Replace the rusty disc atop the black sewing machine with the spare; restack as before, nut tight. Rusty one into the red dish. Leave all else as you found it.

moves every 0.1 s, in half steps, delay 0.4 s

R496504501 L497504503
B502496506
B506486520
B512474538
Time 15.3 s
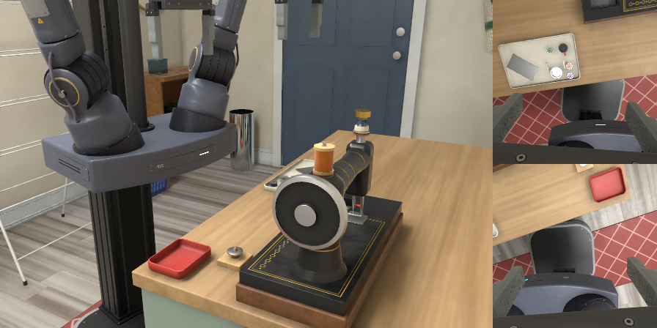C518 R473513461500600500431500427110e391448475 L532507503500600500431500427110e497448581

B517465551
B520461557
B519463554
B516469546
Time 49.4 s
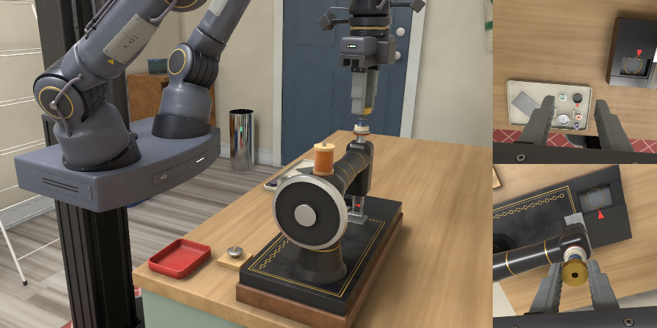C518 R554536442500600500553500585027e471478436 L571529497500600500451500413042e505457549

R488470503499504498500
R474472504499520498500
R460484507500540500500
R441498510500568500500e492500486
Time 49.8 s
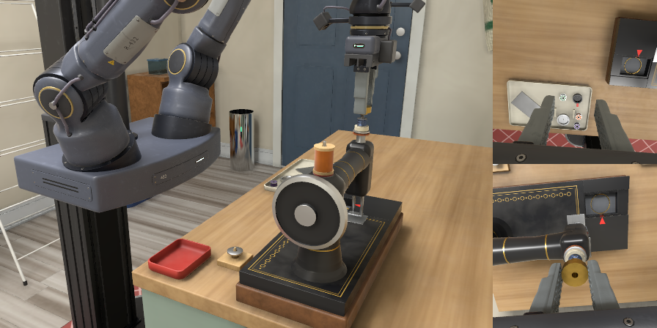C518 R555536442500600500549500587027e471478436 L571529497500600500451500413042e505457549

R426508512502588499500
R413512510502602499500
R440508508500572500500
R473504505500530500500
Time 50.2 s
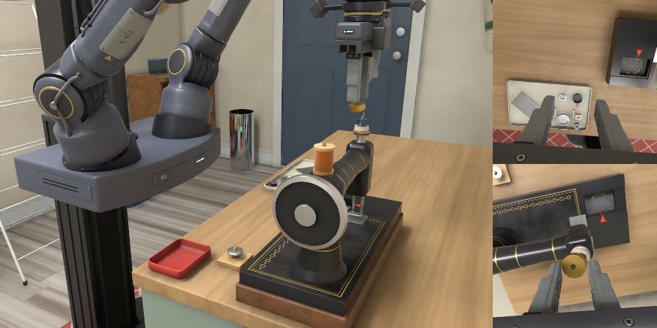C518 R549530442500600499567500574024e464471434 L571529497500600500451500413042e505456549

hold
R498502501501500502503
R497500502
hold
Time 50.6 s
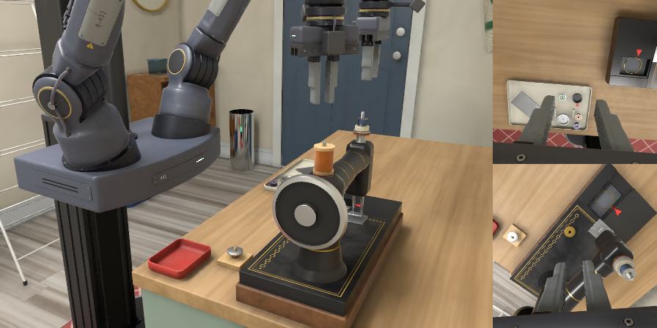C518 R535532444501600499597499524017e453463433 L571529497500600500451500413042e505457549

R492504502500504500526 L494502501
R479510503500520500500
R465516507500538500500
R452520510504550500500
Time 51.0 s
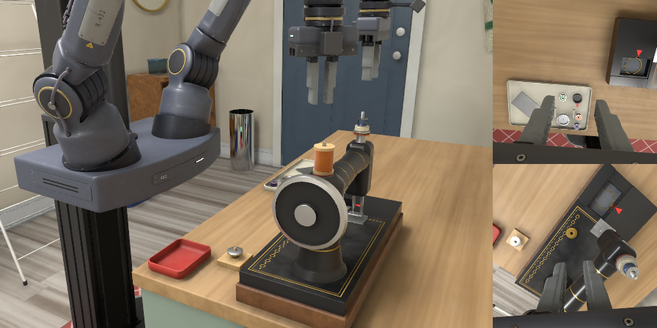C518 R536532444500600500597500524020e453464433 L571529497500600500451500413042e505457549

R447524513509560499500 L497500502
R448530510514568496500 L497500502
R452536510521572492500
R459544506525576487500
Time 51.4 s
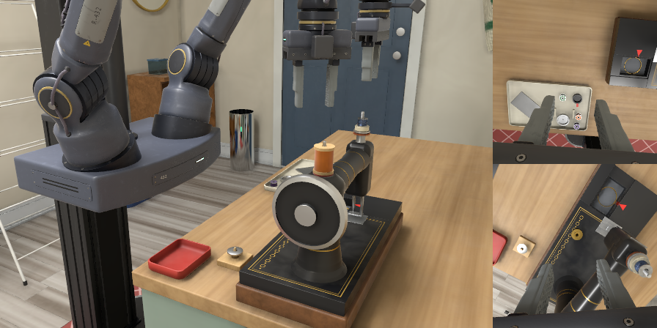C518 R531535445500600500600500504046e448460433 L571530497500600500451500413042e505456549

R468552501526580482500
R480556498525582476500
R490558494523582472500
R500560493518578468500
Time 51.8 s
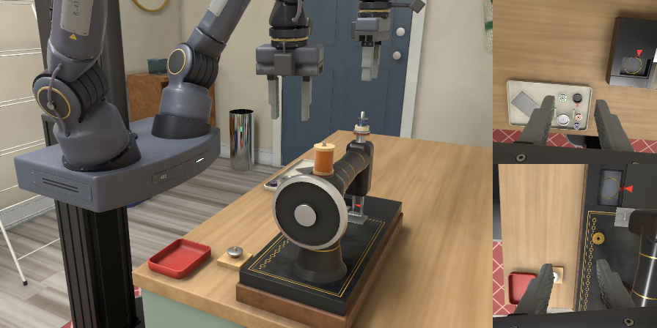C518 R520542447507599512588499452046e436456431 L571530497500600500451500413042e505457549

R507558491512572465500
R509554495507562468500
R509550499504554472500
R515548498501544474500
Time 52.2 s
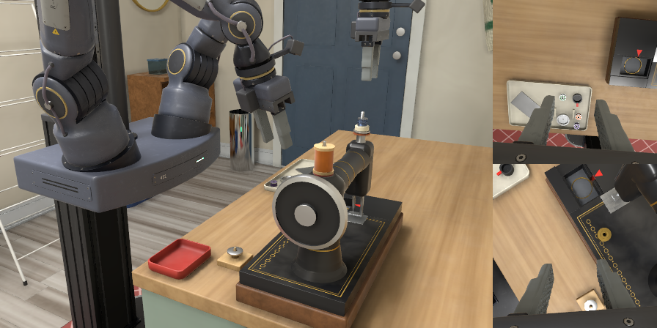C518 R517555445535592517543500410046e428453432 L571529497500600500451500413042e505457549

R521550492496538474500
R526552489496530477500
R532548491495514484500
R531542493497502490500
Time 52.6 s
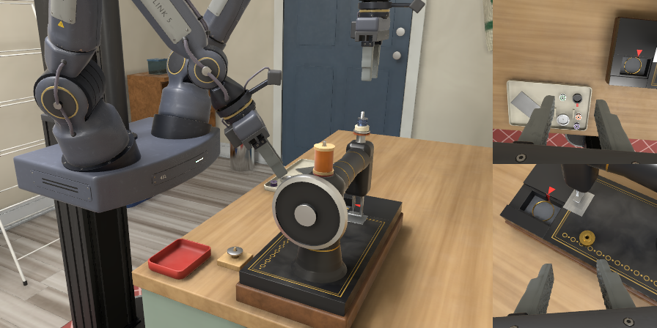C518 R519567444559581500499501400046e442452449 L571530497500600500451500413042e505457549

R526532496
R516520500
R505508501
hold
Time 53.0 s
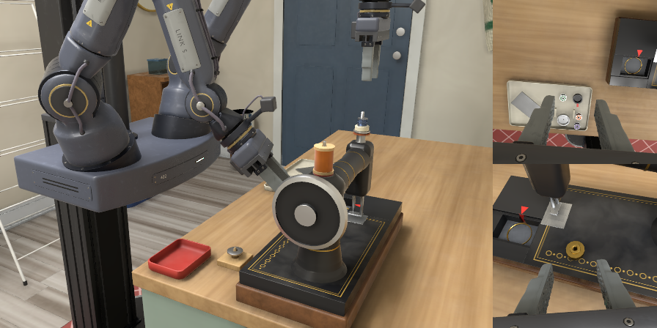C518 R526577441569571487482500402046e461460458 L571530497500600500451500413042e505457549

hold
hold
hold
R498502504
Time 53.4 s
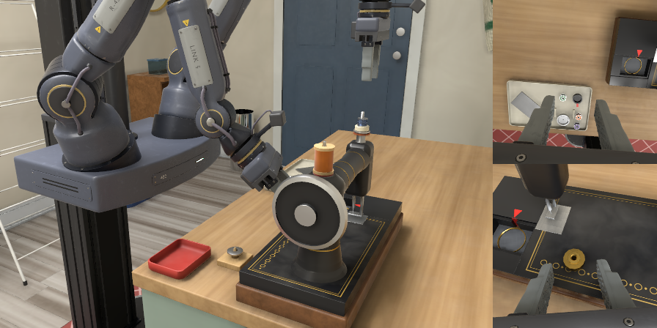C518 R529581440570571487482500402046e464463458 L571530497500600500451500413042e505457549

R497502507
hold
R498500504
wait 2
R505510501
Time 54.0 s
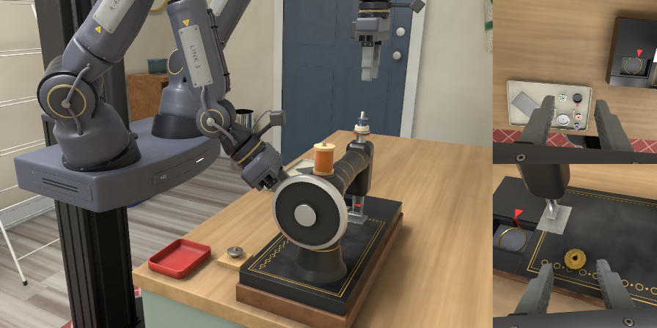C518 R529581441570571487483500402046e464463458 L571530497500600500451500413042e505457549

R513518499
R518522499
R520522498
R515520498
R512516500
R505510501
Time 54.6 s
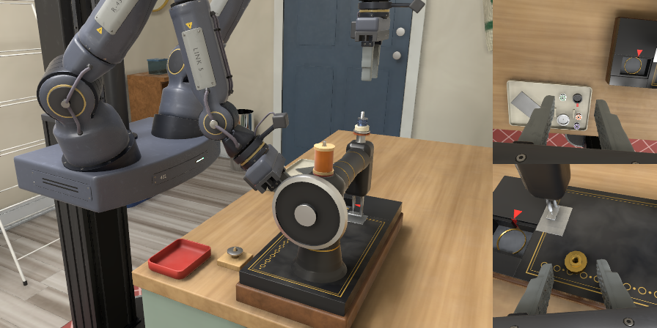C518 R532583440570571487483499402046e467466458 L571530497500600500451500413042e505457549

hold
hold
R497500502502500499473
hold
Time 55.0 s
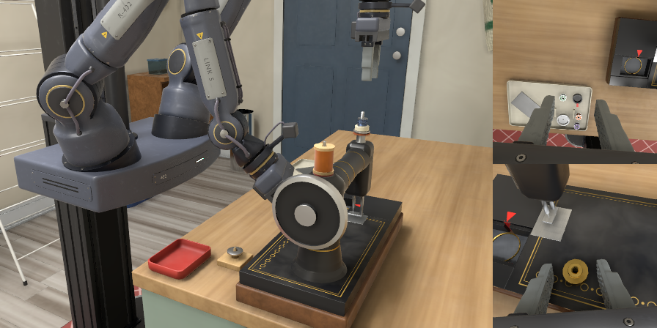C518 R535587440570571487483499402046e470469457 L571530497500600500451500413042e505457549

hold
R498502504500500500500
hold
hold
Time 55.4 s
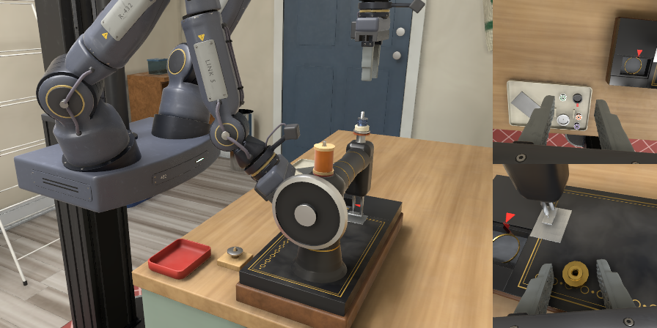C518 R535587439570570488482500402046e470469457 L571530497500600500451500413042e505457549

hold
hold
hold
R497502502500500500490
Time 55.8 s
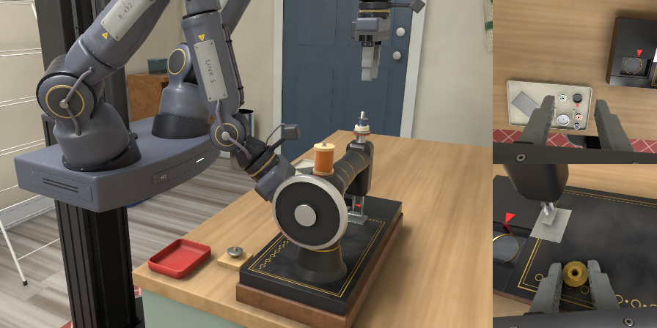C518 R536587440570571488482500402026e470469457 L571530497500600500451500413042e505457549

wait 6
R492488502
R486476504
R480468510501496502500
R475468517501492506500
R470478527502488515500
R465490535503486524500
R462498539502484531500
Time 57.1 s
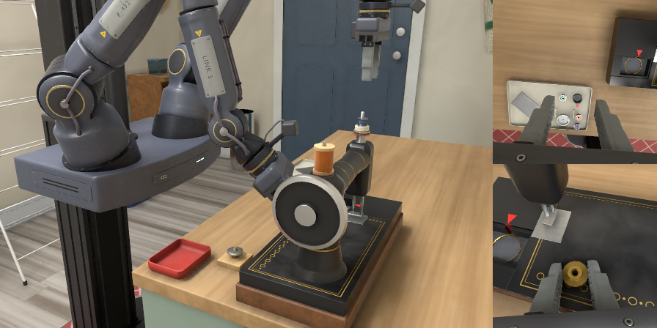C518 R534584440569571488483500402026e466465456 L571530497500600500451500413042e505457549

R463502540502480534500
R462502541499478538500
R461502540498478540500
R461500540498478543500
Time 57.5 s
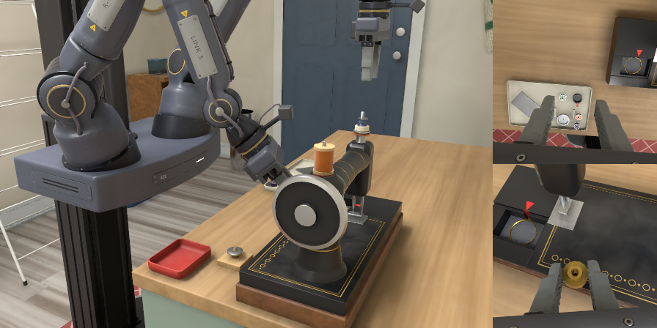C518 R527579446560580495492500400026e457458455 L571530497500600500451500413042e505457549

R462502539496478544500
R461502540493476546500
R460504538491476547500
R460508538488478547500
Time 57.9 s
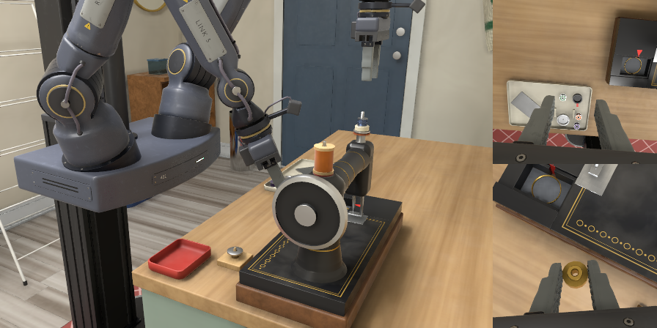C518 R520579454534594502508500400026e453457452 L571530497500600500451500413042e505457549

R460514538486478548500
R465522535484478544500
R469530530483480542500
R471534526482482541500
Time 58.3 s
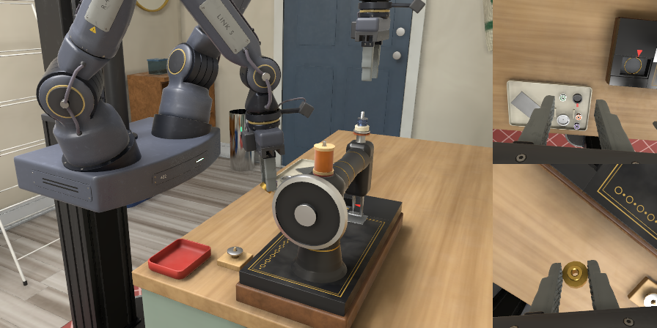C518 R512580462499600500526500403026e460460455 L571530497500600500451500413042e505457549

R476536521481482539500
R479534515483484534500
R480534514483488531500
R486536511483494526500
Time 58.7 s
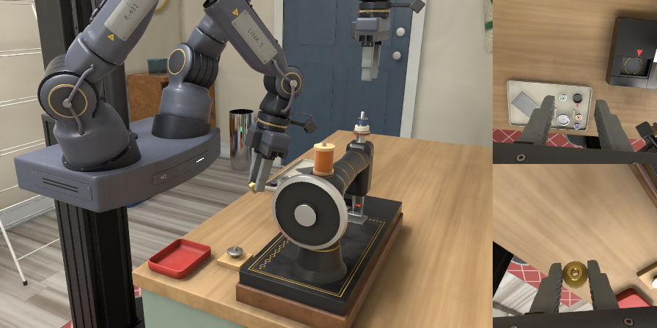C518 R505585469467593485541500409026e473471466 L571530497500600500451500413042e505457549

R488538507485498523500
R492532502490500515500
R496526500496500509500
R496516500
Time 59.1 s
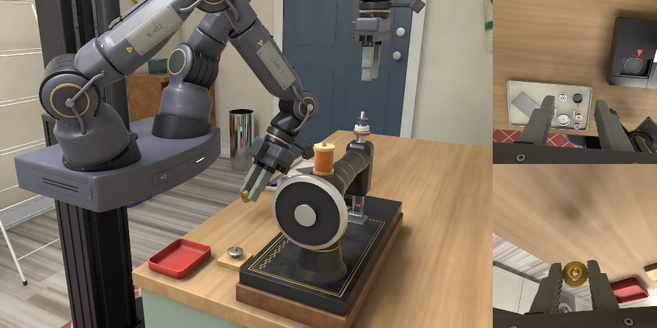C518 R501592473447579469550500414026e483485477 L571530497500600500451500413042e505457549

hold
hold
hold
hold
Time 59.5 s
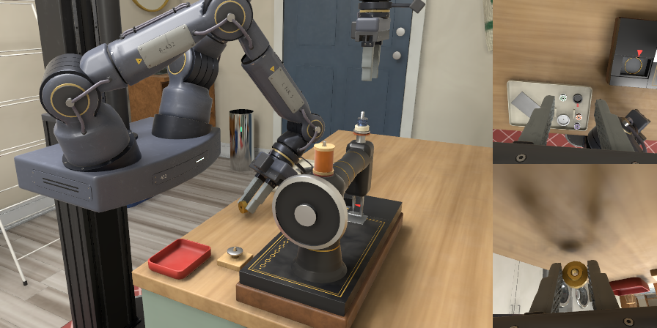C518 R501599473439571465551500414026e487494479 L571530497500600500451500413042e505457549

hold
R496502498
hold
R497500499
R497500499
hold
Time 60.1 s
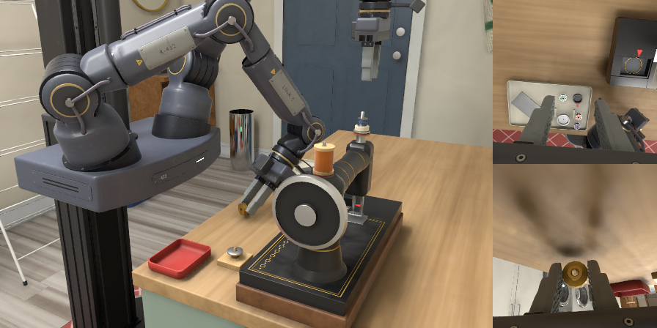C518 R501599473439571465551500414026e487494479 L571530497500600500451500413042e505457549

hold
R497504499498500501500
R496508500
R496510500
R496510500499498498518
hold
R496502500500500500500
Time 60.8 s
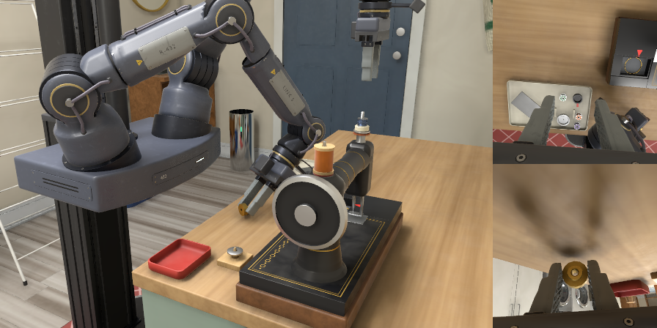C518 R501599473439570464551500414026e488495479 L571530497500600500451500413042e505457549

hold
hold
hold
R497500499501500497500
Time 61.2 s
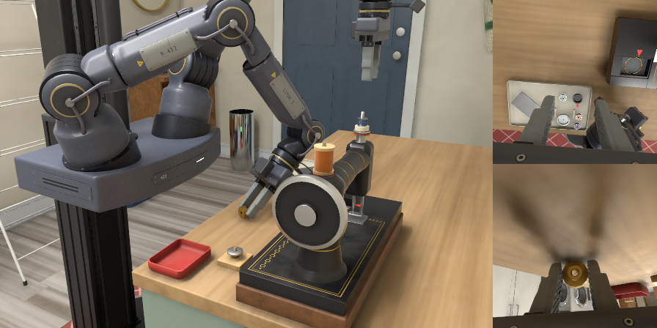C518 R501601473439570463551499414026e488495480 L571530497500600500451500413042e505457549

R497500499507500489500
R496498500513500478500
R496498500518500471500
R497498499521500464500
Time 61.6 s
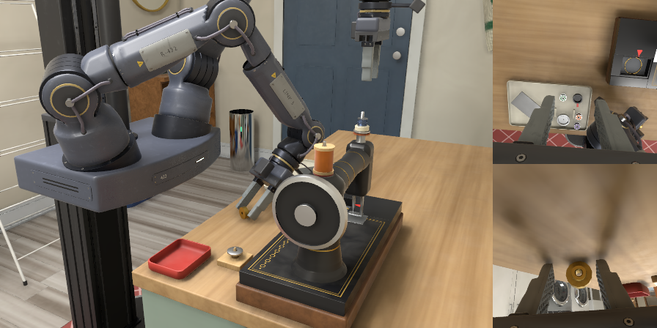C518 R501601473439571464551500414044e488495480 L571530497500600500451500413042e505457549

R497498499523500461500
R496498500526500457500
R496500500526500454500
R497500499528500453500
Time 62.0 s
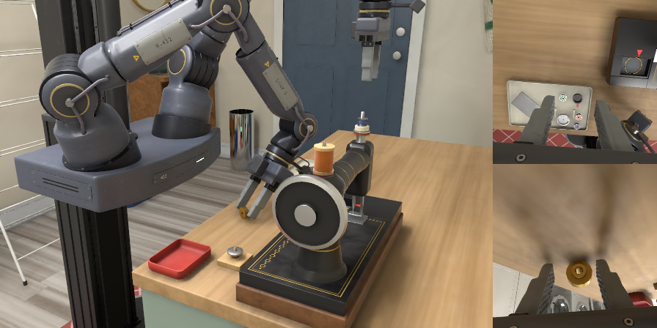C518 R501600473453583472551500414044e482483474 L571530497500600500451500413042e505457549

R497502499529500450500
R497502499529500450500
R497502502529500450500
R498502504530500452500
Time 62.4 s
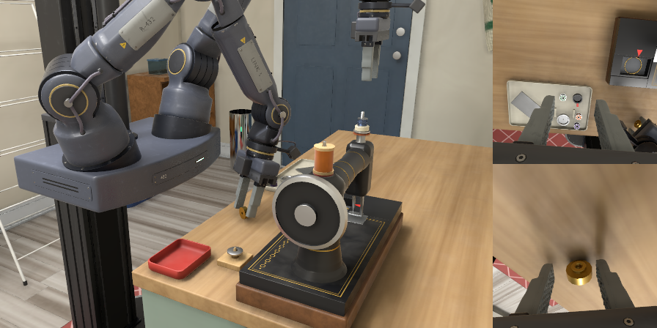C518 R500600473483598490551500414044e472470465 L571530497500600500451500413042e505457549

R497504507526500454500
R497504507526500454500
R497504507525500460500e532558404
R498504504524500462500
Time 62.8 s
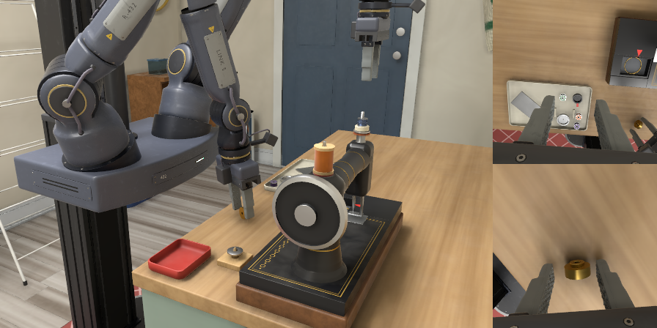C518 R500600472519597512551500414044e467466459 L571530497500600500451500413042e505457549

R499504505520500467500
R497504507517500474500
R497502507511500484500
hold
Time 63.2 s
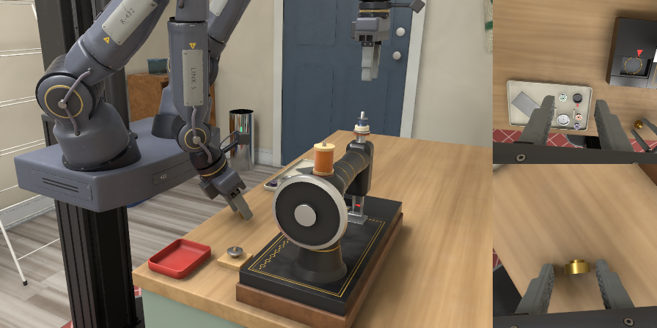C518 R500600472548583528551500414044e474475447 L571530497500600500451500413042e505456549

hold
hold
R496502505
R497502502500498500492
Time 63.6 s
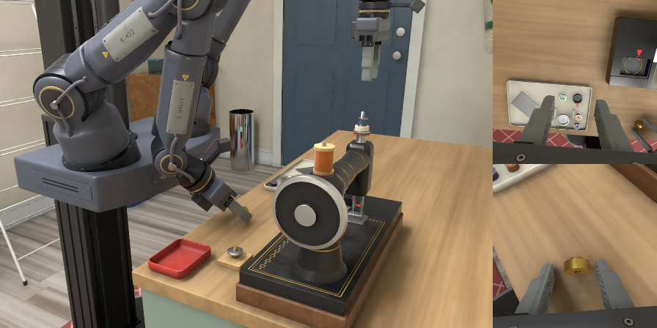C518 R500600472561571536551500414044e477483439 L571530497500600500451500413042e505456549

R500504500
R500504500
R497504502502500499500
hold
hold
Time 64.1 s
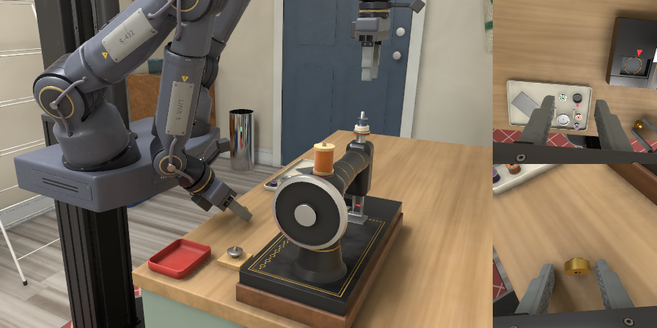C518 R500600472560571536551500414044e476483439 L571530497500600500451500413042e505456549

R496502505500500500483
hold
hold
hold
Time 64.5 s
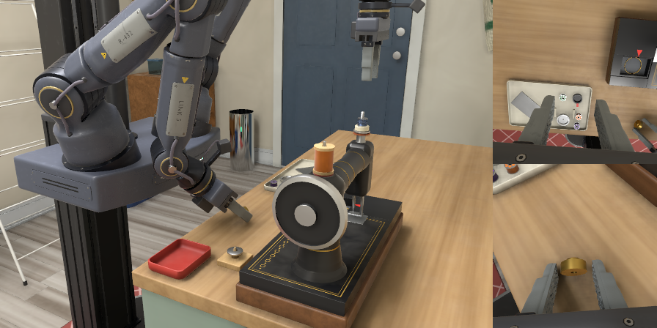C518 R500600471561571536551500414036e476483438 L571530497500600500451500413042e505456549

hold
R496502505502500499490
hold
hold
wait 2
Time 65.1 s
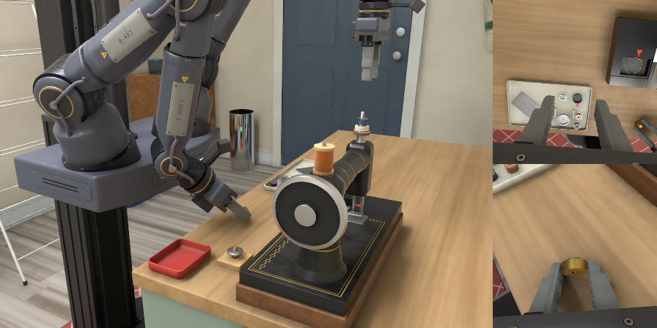C518 R500600471561571536551500414027e476483438 L571530497500600500451500413042e505456549

R496504509
hold
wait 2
R496496505498500504500
R496486505493500511500 L495500499
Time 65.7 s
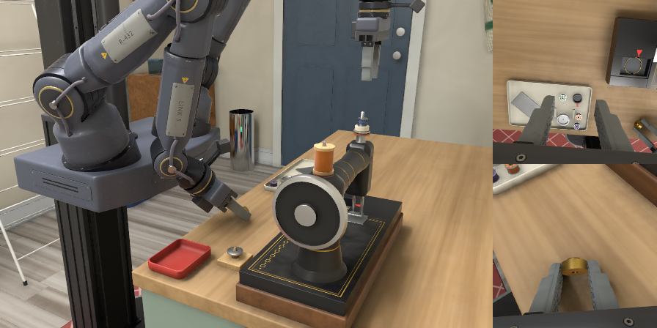C518 R500600472561571536551500414027e477483438 L571530497500600500451500413042e505456549

R497482507487500524500 L490500483
R497482507479500536500 L484498461
R496482505474500546500 L475498434
R495484503469500553500 L469500416
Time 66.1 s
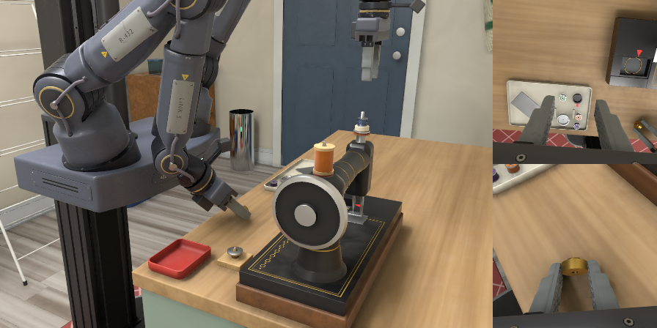C518 R500599472558574534551500414027e474479441 L571530497500600500451500413042e505456549

R493486497463498559500 L466500404
R488490491462498562500 L465498402
R485498490462500562500 L463498403
R484508493463500564500 L464500405500500500500
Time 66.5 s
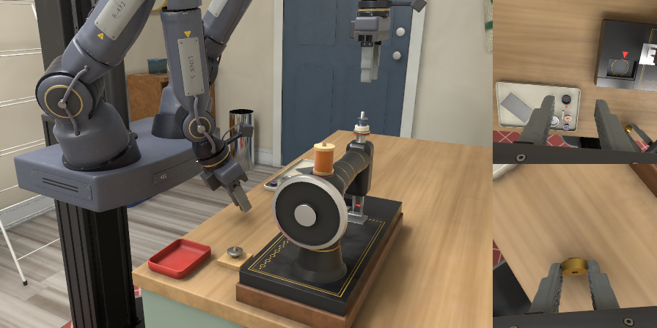C518 R500595472530594518551500414027e463463455 L567529484500600500451500413042e506458541

R487514498463500564500 L464500405
R491516501464500561500 L465502407
R493518500468500552500 L467512424500500500500
R493518500471500545500 L470524446501500502500
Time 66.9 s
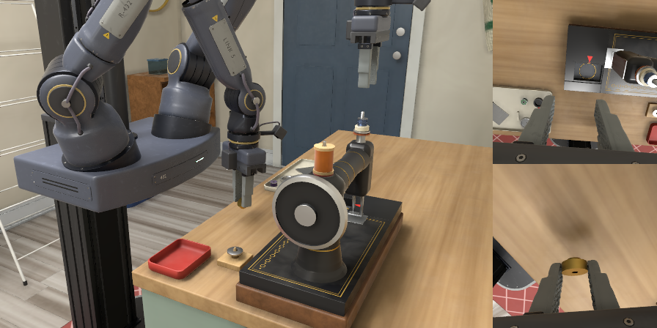C518 R499594470485598491551500414027e469466461 L561528462500600500451500413042e506463526

R496518500479500536500 L480532470
R496516500487500524500 L488538491
R496510500493500511500 L491528505
hold
